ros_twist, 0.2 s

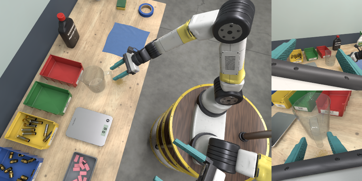R 665 -115 113, 69 44 -58, 54 -84 0, 56. L 358 242 430, 94 -32 -7, -33 -92 -22, 110. Camera 478 246 923, 5 -34 -94, -96 -27 5

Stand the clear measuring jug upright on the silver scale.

right_twist: {linear: {x: 0.076, y: 0.047, z: -0.067}, angular: {x: 0.00, y: -0.03, z: -0.02}}
right_gripper: {position: 0.056}
left_twist: {linear: {x: 0.000, y: 0.000, z: 0.000}, angular: {x: 0.00, y: 0.00, z: 0.00}}
left_gripper: {position: 0.110}
